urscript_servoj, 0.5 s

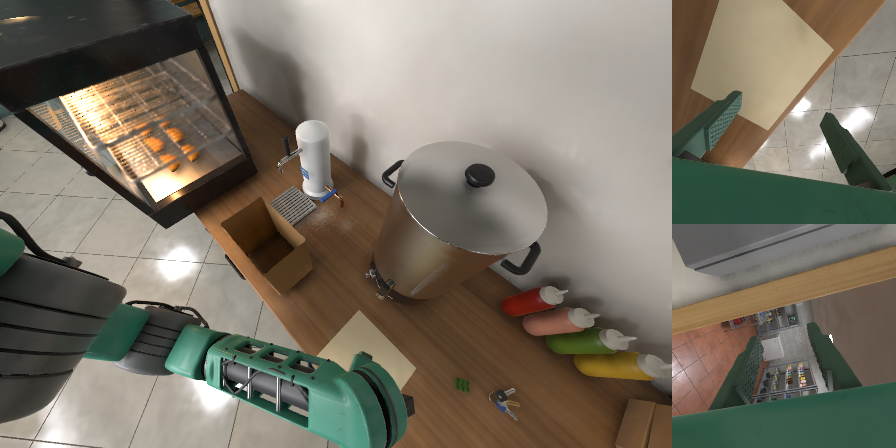R joints 57 1 87 88 136 104 58, 214 -650 704, 37 -93 0, 0 0 100, 56. L joints -46 -51 76 87 59 -147 48, 237 -8 93, 0 0 -100, -84 -54 0, 104. Torso joints 519. Base. Head 57 59. Camera 237 57 686, 28 43 -86, 84 -54 0
servoj([0.9932, 0.0138, 1.5245, 1.5378, 2.3731, 1.8224, 1.0072]) # right
rq_move(117) # right
servoj([-0.8005, -0.8906, 1.3276, 1.5180, 1.0291, -2.5581, 0.8299]) # left
rq_move(0) # left
set_torso([0.519])
set_base([0.000, 0.000, 0.0000])
set_head([1.0000, 1.0351])

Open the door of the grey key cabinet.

servoj([0.9970, 0.0131, 1.5241, 1.5398, 2.3793, 1.8230, 1.0059]) # right
servoj([-0.8020, -0.8917, 1.3288, 1.5173, 1.0293, -2.5595, 0.8320]) # left
set_base([0.005, 0.004, 0.1493])
